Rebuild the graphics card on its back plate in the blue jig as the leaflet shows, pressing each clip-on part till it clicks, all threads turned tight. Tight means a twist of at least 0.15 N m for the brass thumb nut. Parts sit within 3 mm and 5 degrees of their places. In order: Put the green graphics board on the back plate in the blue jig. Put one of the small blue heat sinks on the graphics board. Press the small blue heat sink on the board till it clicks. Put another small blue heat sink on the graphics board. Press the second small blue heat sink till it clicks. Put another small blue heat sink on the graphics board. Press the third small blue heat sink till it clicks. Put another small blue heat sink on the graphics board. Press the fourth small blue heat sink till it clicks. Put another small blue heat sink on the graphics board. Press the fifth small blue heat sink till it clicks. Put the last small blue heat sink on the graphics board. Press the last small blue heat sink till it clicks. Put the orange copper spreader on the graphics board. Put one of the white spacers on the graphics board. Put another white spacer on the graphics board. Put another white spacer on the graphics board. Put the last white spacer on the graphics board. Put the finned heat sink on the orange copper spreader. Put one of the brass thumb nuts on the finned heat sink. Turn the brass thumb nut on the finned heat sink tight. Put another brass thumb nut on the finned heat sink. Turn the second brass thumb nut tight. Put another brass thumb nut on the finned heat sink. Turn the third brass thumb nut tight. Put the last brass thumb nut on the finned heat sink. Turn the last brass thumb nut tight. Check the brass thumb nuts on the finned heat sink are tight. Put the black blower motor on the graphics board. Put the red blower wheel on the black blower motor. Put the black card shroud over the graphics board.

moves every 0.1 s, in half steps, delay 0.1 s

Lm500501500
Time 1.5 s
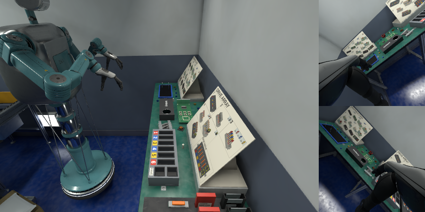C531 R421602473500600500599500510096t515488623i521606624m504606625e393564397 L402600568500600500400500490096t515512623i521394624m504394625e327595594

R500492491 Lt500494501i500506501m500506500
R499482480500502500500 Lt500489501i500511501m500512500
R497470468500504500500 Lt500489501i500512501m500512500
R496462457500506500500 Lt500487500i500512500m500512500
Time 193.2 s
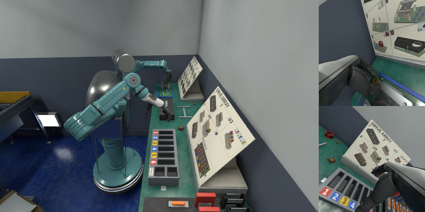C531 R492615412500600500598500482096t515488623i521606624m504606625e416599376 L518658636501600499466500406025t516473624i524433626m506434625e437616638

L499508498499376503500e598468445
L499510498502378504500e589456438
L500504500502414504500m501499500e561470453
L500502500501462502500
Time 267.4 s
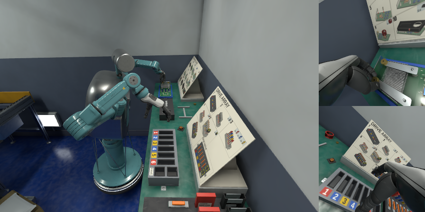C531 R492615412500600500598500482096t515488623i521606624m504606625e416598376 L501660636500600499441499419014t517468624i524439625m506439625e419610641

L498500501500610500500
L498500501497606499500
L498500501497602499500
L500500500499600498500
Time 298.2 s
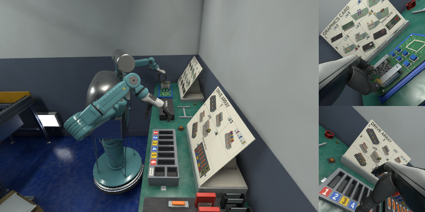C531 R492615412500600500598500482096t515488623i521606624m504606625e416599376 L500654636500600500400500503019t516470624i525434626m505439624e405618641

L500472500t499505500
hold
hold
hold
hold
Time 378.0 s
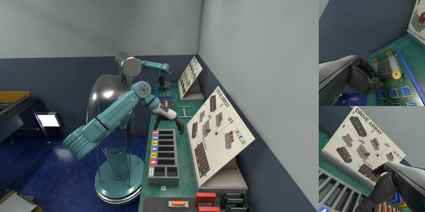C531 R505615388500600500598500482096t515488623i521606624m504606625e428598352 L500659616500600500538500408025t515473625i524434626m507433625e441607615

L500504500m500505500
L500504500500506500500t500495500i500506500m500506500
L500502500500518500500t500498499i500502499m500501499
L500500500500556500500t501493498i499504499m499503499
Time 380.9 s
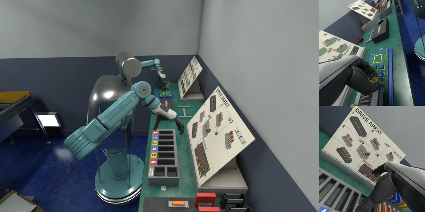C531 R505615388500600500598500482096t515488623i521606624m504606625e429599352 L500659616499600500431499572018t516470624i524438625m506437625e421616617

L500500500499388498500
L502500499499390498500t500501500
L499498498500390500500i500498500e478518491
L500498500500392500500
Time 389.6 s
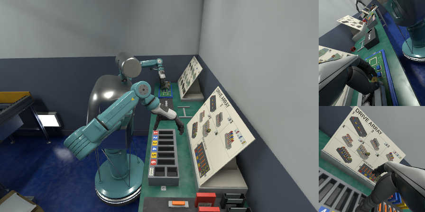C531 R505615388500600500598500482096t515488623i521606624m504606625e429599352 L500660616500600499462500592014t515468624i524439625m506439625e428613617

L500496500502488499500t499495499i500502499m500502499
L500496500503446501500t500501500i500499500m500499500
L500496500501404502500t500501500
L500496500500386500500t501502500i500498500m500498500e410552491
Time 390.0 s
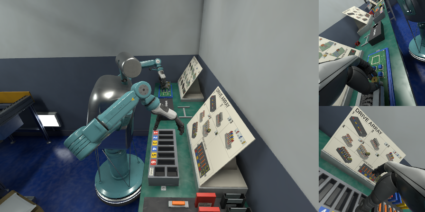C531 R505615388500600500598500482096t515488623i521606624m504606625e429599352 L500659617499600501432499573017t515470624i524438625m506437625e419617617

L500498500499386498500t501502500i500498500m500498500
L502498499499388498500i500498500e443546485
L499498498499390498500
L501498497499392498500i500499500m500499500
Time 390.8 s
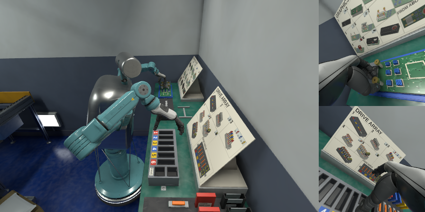C531 R505615388500600500598500482096t515488623i521606624m504606625e429599352 L500659616499600499422499438023t516472624i524435625m506434625e408623616

L501500502500378500500
Re500500500 L501500502500376500500i500499500e614436499
L501502502501376502500
L499498503502386504500
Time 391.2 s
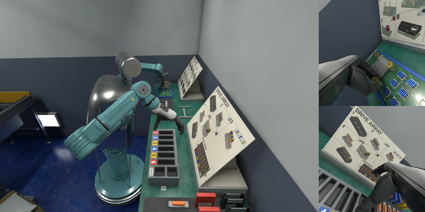C531 R505615388500600500598500482096t515488623i521606624m504606625e429599352 L500659616501600499496499400023t516472624i523434625m506434625e427613617

L499502498502428504500
hold
hold
hold
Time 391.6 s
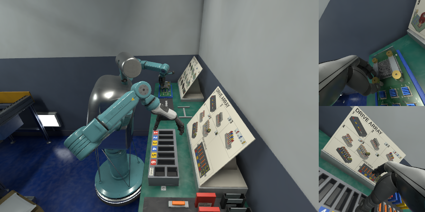C531 R505615388500600500598500482096t515488623i521606624m504606625e429599352 L500659616500600500538500408024t515472624i524434625m506434625e441607615

hold
L501502502t500496500i500505500m500505500
hold
L500504500500508500500m500505500
L500502500500522500500t500501500i500505500m500505500
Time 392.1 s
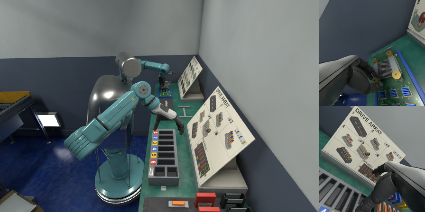C531 R505615388500600500598500482096t515488623i521606624m504606625e429599352 L500659617500600500538500407018t516470624i524438625m506438625e441607615

L498502501497560499500t500499500i500501500m500501500
L500500500497596499500t500494498i500502499m500502498
L499500498500616500500t500488497i499503499m500504498
L499500498502622499500t500486496i499505498m500505497
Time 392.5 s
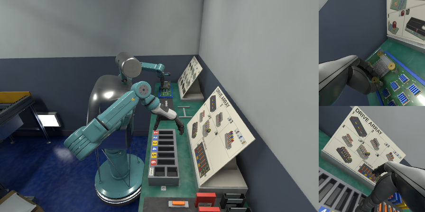C531 R505615388500600500598500482096t515488623i521606624m504606625e429599352 L500660616500600499489499401016t516470624i524439625m506439625e431611617

L499500498499620498500
L498500501499618498500i499506498m500506498e410558483
L498498501499614498500
L500498500499610498500
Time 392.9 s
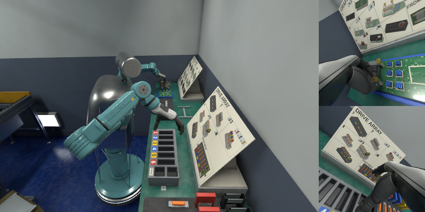C531 R505615388500600500598500482096t515488623i521606624m504606625e429599352 L500660616499600500417499444014t516468624i524439625m506439625e411622616

L500500500499606498500
L500500500499606498500e510500502
L499498503500608500500
L499500503500612500500
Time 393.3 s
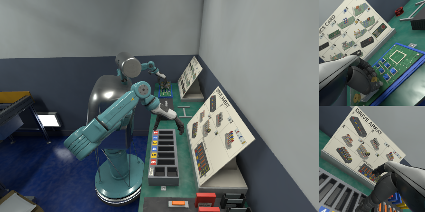C531 R505615388500600500598500482096t515488623i521606624m504606625e429599352 L500660616499600500401500517014t516468624i524439625m506439625e406625615

L500500500500616500500
L500498500500618500500
L500498500500606500500
L500498500499564498500
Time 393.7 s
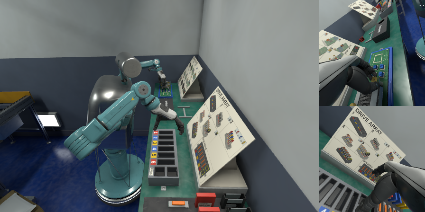C531 R505615388500600500598500482096t515488623i521606624m504606625e429599352 L500660617500600500452500588014t516468624i524439625m506439625e425614617

L500498500500524500500
hold
hold
hold
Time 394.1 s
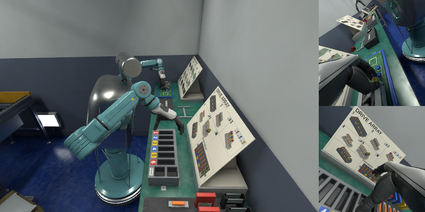C531 R505615388500600500598500482096t515488623i521606624m504606625e429599352 L500660617500600500462500592014t516468624i524439625m506439625e428613617

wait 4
L500496500500498500500t499493498i499504499m500504498
L500494500500488500500t500498500i500501500m500501500
L500494500500448500500t500501500i500499500m500499500
L500494500500406500500t500501500i500499500m500499500
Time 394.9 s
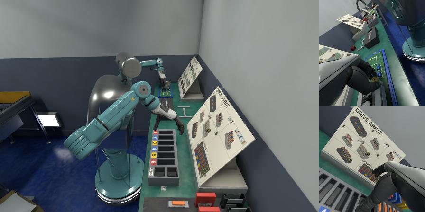C531 R505615388500600500598500482096t515488623i521606624m504606625e429599352 L500659617499600500455500589016t516469624i524438625m506438626e424615617

L499496498500386500500t500502500i500498500m500498500
L499498498500384500500t500502500i500497500m500498500e420552485
L500500500500388500500
L502500499499390498500
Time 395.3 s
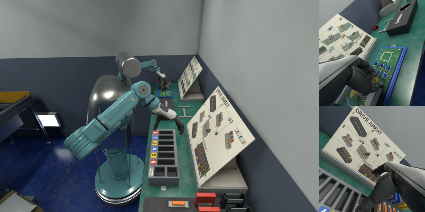C531 R505615388500600500598500482096t515488623i521606624m504606625e429599352 L500659616499600500405499530021t516471624i524436625m506436626e408624615

L502500499499392498500m500498500
L502500499501392497500t500501500i500499500m500498499e504498500
L500500500502390499500
L501500502500384500500
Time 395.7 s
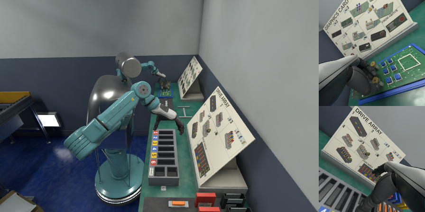C531 R505615388500600500598500482096t515488623i521606624m504606625e429599352 L500659616499600500407499464023t516472624i524434625m506434626e406625615

L503500501500378500500
L503500501500374500500
L501500502501374502500e617440500
L501500502501374502500
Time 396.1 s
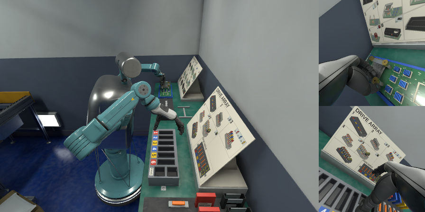C531 R505615388500600500598500482096t515488623i521606624m504606625e429599352 L500659616501600499477499403024t516472624i524434625m506433625e428613617

L500500500501390502500e598456485
L499502498502434504500
hold
L498500501
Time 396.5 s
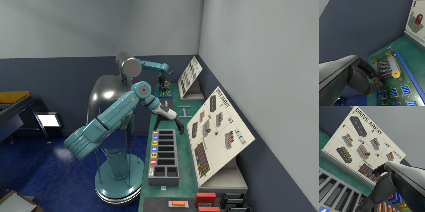C531 R505616388500600500598500482096t515488623i521606624m504606625e429599352 L500659616501600500537500407024t516472624i524434625m506433625e440607615

L500500500498500501500
hold
L500500500t500499500i500502500
L500502500t500495500i500505500m500504500
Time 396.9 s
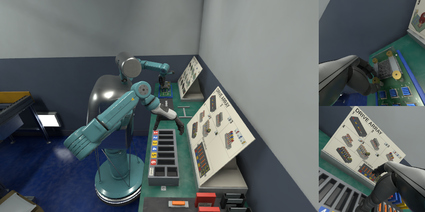C531 R505615388500600500598500482096t515488623i521606624m504606625e429599352 L500659616500600500538500408024t516472624i524434625m506433625e441607615

L500504500i500505500
L500504500500506500500i500506500m500504500
L500502500500514500500t500501500i500505500m500505500
L498500501500546500500i500501500
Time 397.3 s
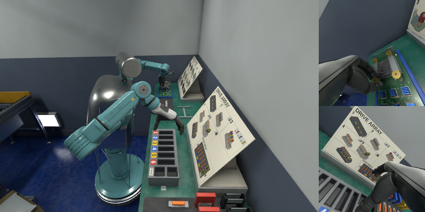C531 R505615388500600500598500482096t515488623i521606624m504606625e429599352 L500659616500600500537500407017t516469624i524438626m506437625e441607615

L500502500500588500500t500495499i499503499m500501500
L499502498499614498500t500489497i499504498m500501498
L499500498499622498500t501484496i499506498m500503498
L500500500500620500500t500486496i499507498m500504498
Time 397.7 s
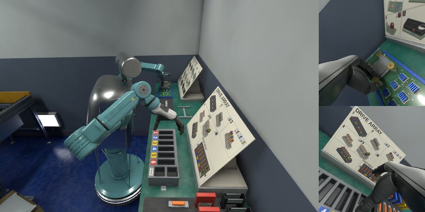C531 R505615388500600500598500482096t515488623i521606624m504606625e429599352 L500660616500600499484499401016t516469624i524440626m506438625e427613617

L498498501500618500500m500505498e405556486
L498498501499614498500
L501500502499610498500i498508497
L501500502499608498500
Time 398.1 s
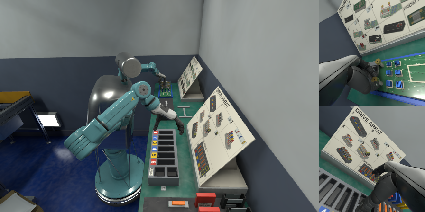C531 R505615388500600500598500482096t515488623i521606624m504606625e429599352 L500660616499600500415499447014t516468624i524439626m506438625e408624616

L501498502497606499500e502504499
L501498502497606499500
L501498502497610499500
L500498500500614500500
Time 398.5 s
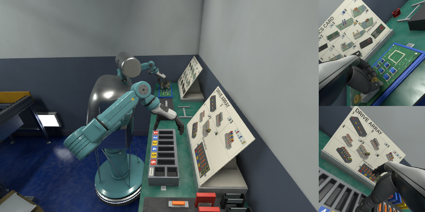C531 R505615388500600500598500482096t515488623i521606624m504606625e429599352 L500660616499600500402499520014t516468624i524440625m506438625e408624615

L500498500500618500500
L501498502498616501500
L503498501498578501500
L502498499498532501500
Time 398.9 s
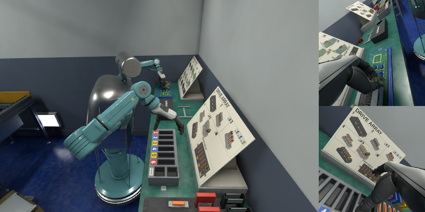C531 R505615388500600500598500482096t515488623i521606624m504606625e429599352 L500660617500600501449499586014t516467624i524439625m506438625e424614617

L502496499500506500500
L502498499t500490497i499506498m500504499
L502498499500500500500t499492498m500503499
hold
Lt499490497m500504498
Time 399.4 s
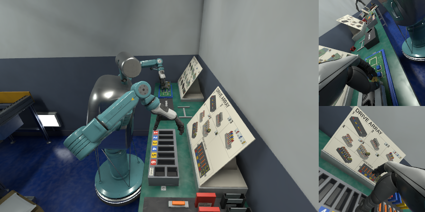C531 R505615388500600500598500482096t515488623i521606624m504606625e429599352 L500660617500600500462500592015t516468624i524439625m506438625e428613617

L500498500t500494498i499503499m500502499
L500496500500498500500t500499500i500501500m500501500
L500496500500474500500t500501500i500499500m500499500
L500496500500428500500t500501500i500498500m500498500
L499496498500394500500t500502500i500497500m500497500
L499496498500384500500t500502500i500497500m500497500e412556487
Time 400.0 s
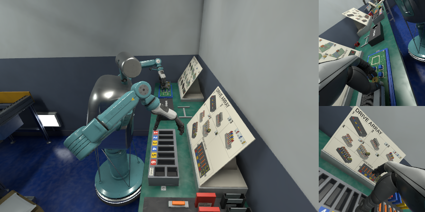C531 R505615388500600500598500482096t515488623i521606624m504606625e429599352 L500659617499600500442499581018t516470625i524438626m507437625e422615617

L500498500500386500500i500497500
L502500499499390498500
L500500500499392498500e470520491
L500500500499392498500
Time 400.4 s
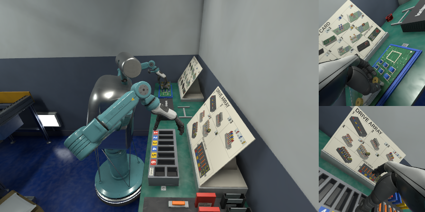C531 R505615388500600500598500482096t515488623i521606624m504606625e429599352 L500659616499600500401499513023t516472625i524434626m507434625e407624615

L502500499500390500500
L502500499500386500500
L503500501500382500500
L501500502500378500500
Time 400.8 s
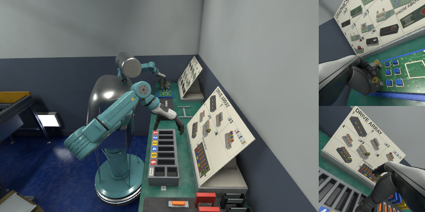C531 R505615388500600500598500482096t515488623i521606624m504606625e429599352 L500659616499600499421499439023t516472625i524434626m507434625e410622616

L501500502501374502500e612440507
L501500502501374502500
L501500502501376502500e614448486
L500502500502406504500
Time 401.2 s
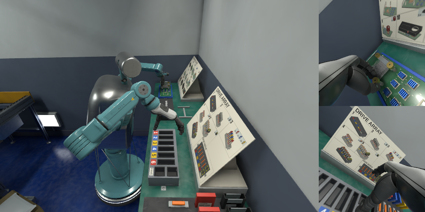C531 R505615388500600500598500482096t515488623i521606624m504606625e429598352 L500659616501600499497499400023t516472625i524434626m507434625e430612617

L500500500502452504500
hold
hold
hold
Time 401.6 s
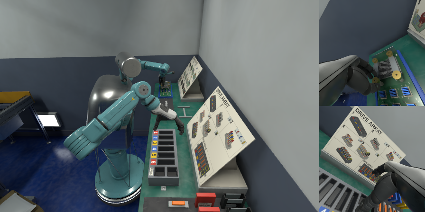C531 R505615388500600500598500482096t515488623i521606624m504606625e429598352 L500659616500600500539500408023t516472625i524434626m507434625e441607615

hold
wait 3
L500504500t500495500i500504500m500503500
L500504500500502500500t500494500i500506500m500505500
L500504500500508500500t500494500i500506500
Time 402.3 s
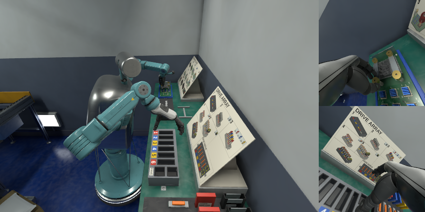C531 R505615388500600500598500482096t515488623i521606624m504606625e429598352 L500659616500600500538500408020t516470625i524436626m507435625e441607615

L500502500500522500500t500500499i500506499m500505500
L501502502499560498500t500496499i499502499m500501500
L500502500499598498500t500490497i499504498m500502498
L499500498500616500500t501485496i499505498m500504498
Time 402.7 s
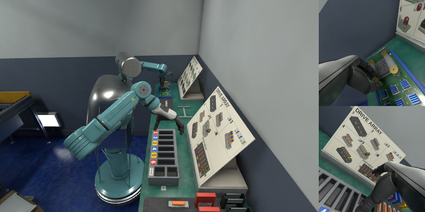C531 R505615388500600500598500482096t515488623i521606624m504606625e429598352 L500660617500600499509499400016t516470625i524440625m507438626e436609616

L499500498500620500500t500484495i499506498m500505497
L498500501500620500500t500486496e394558492
L498500501499618498500m499506498
L501500502499614498500e435546484
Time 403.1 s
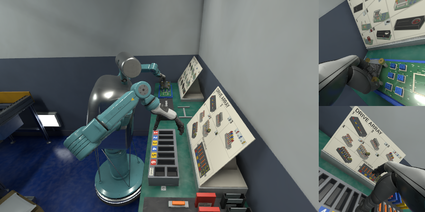C531 R505615388500600500598500482096t515488623i521606624m504606625e429599352 L500660616499600500424499435014t516467624i524440625m506438625e411622616

L499500503499608498500
L499500503499606498500
L501500502499606498500
L501500502497608499500
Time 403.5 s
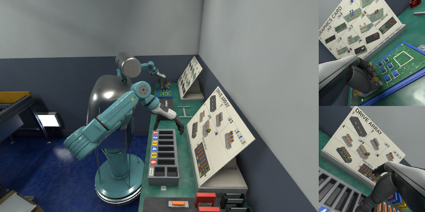C531 R505615388500600500598500482096t515488623i521606624m504606625e429599352 L500660616499600500400499498014t516467624i524440625m506438625e406625615

L501500502498612501500
L501500502498616501500
L501500502498618501500
L503498501497606499500e598450506
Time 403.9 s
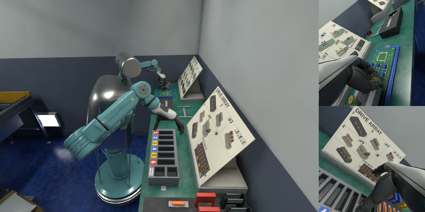C531 R505615388500600500598500482096t515488623i521606624m504606625e429599352 L500660617500600501429499571014t516467624i524439625m506438625e415619617

L504498498498564501500
L502498499500524500500
Lt498488496
hold
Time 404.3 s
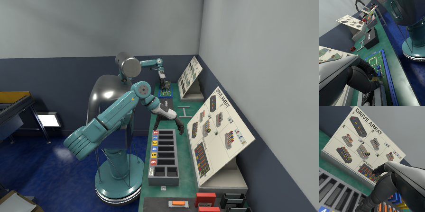C531 R505615388500600500598500482096t515488623i521606624m504606625e429599352 L500660617501600500462500593014t517467624i524439625m506438625e428613617

Lt498493498i499504499m501504498
L502498499500498500500t499497499i499502499m500502499
L502496499500494500500t501500500i500499500m499500500
L502496499501462502500t501500500i500499500m499499500
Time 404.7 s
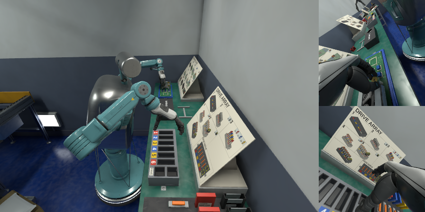C531 R505615388500600500598500482096t515488623i521606624m504606625e429599352 L500660617500600500461500592015t516468625i524439625m506438625e428613617

L500496500501418502500t500501500i500498500m500498500
L499496498500392500500t500501500i500498500m500497500e409550493
L499498498499386498500t500503500i500496500m500496500
L502498499499388498500e438550485
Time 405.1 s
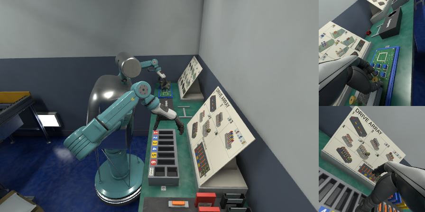C531 R505615388500600500598500482096t515488623i521606624m504606625e429599352 L500659616499600501417499555019t517470625i524436625m505435625e416619617

L500498500499390498500m500499500
L502498499499390498500t499501500m501500500
L500502500499390498500
L502502499499390498500
